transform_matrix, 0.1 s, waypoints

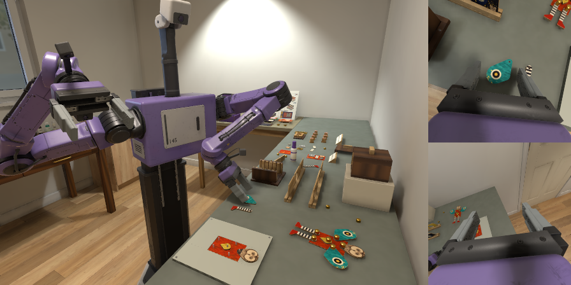R 431 -371 383, 87 11 -48, 13 -99 -1, 94. L 363 102 30, 53 34 -78, 54 -84 0, 79. Base. Camera 897 -481 472, -74 60 -29, 64 77 -4
right matrix: 0.480 0.127 0.868 0.431 0.055 -0.992 0.114 -0.371 0.875 -0.007 -0.483 0.383; gripper: 0.094
left matrix: 0.655 0.535 0.533 0.363 0.417 -0.845 0.336 0.102 0.630 0.002 -0.776 0.030; gripper: 0.079
base: 0.000 0.000 0.000

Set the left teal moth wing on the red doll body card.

right matrix: 0.480 0.127 0.868 0.430 0.056 -0.992 0.114 -0.372 0.875 -0.007 -0.483 0.384
left matrix: 0.661 0.525 0.537 0.362 0.407 -0.851 0.332 0.102 0.631 -0.001 -0.776 0.022
base: 0.001 0.000 0.001
